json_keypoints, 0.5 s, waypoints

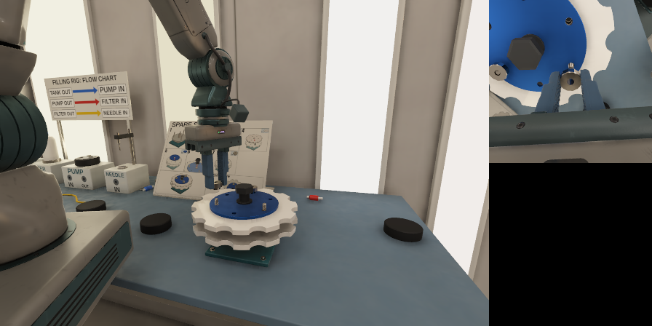R 225 -292 1020, 1 1 -100, -65 76 0, 24. Base. Camera -269 -328 1172, 97 -5 -23, -6 -100 -2
{"arm": {"points": [224.2, -293.0, 1139.9, 239.1, -308.9, 1019.8, 210.5, -275.4, 1019.9]}, "base": [0.0, 0.0, 0.000]}

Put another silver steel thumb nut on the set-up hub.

{"arm": {"points": [222.8, -293.5, 1130.3, 230.0, -300.3, 1010.3, 216.9, -284.9, 1010.4]}}
